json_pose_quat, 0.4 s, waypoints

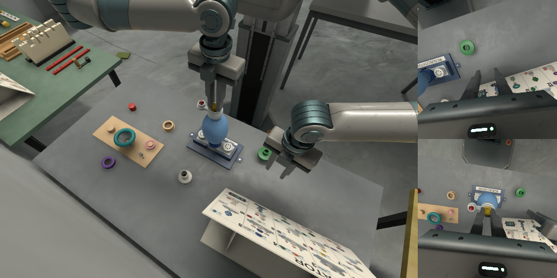R 432 60 263, 0 0 -100, 0 100 0, 18. L 458 301 121, 0 0 -100, 12 99 0, 39. Base. Camera 767 260 713, -43 -29 -86, -53 85 -2
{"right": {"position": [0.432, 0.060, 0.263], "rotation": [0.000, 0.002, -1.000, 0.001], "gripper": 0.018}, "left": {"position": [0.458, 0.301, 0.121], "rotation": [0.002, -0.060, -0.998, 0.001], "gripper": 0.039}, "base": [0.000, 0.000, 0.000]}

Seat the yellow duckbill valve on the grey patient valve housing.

{"right": {"position": [0.431, 0.060, 0.263], "rotation": [0.002, 0.002, -1.000, -0.004], "gripper": 0.028}, "left": {"position": [0.458, 0.300, 0.121], "rotation": [0.002, -0.060, -0.998, 0.000]}, "base": [-0.001, -0.001, -0.001]}
